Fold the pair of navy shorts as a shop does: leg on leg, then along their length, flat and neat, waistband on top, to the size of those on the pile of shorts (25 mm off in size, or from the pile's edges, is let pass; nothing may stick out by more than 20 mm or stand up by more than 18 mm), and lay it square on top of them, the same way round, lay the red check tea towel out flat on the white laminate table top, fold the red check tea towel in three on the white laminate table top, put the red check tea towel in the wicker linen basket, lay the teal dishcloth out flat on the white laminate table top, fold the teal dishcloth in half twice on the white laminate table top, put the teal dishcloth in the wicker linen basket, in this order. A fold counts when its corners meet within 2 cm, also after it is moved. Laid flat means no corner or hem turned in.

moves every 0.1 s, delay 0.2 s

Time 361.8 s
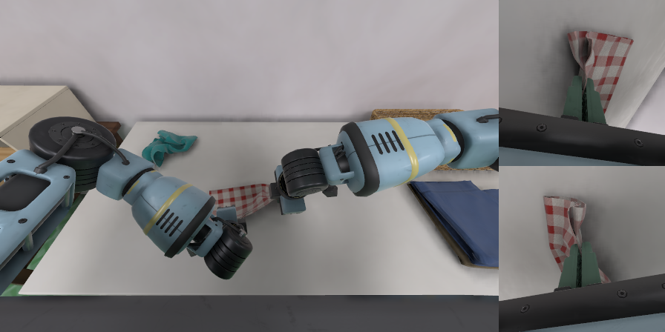C550 R523615313497596529510529405003e597536293 L484632307490576564488435575003e429552300 E500550

L500502498
L500502498
L500501498
L500501498
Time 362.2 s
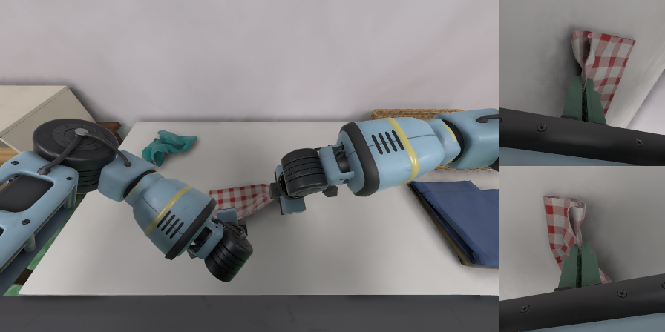C550 R523615313497596529510529405003e597536293 L484632306490576564488435575003e429553300 E500550

L501502498
L501502498
L500502498
hold
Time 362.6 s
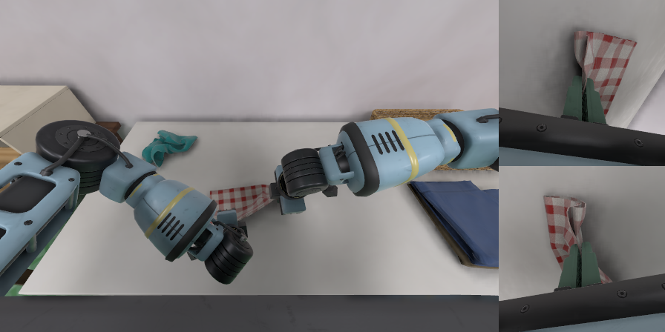C550 R523615313497596529510529405003e597536293 L484633305490576564488435575003e430554300 E500550

L500501499
hold
L500501499
hold
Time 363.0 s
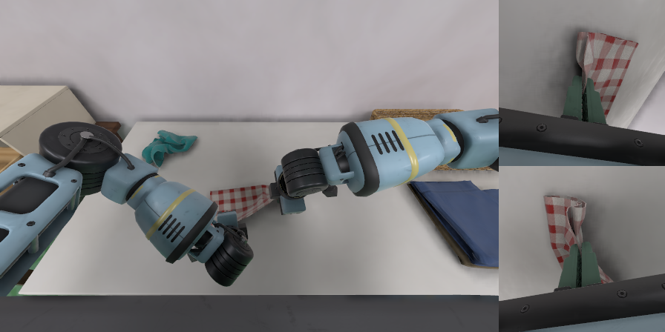C550 R523615313497596529510529405003e597536293 L484634305490576564488435575003e430555300 E500550

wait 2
R500498501 L499495502497500500490
R500497502 L498488505495500499500e491484501
R500495504 L496480508492500499500
R501494505 L494475510490500499500
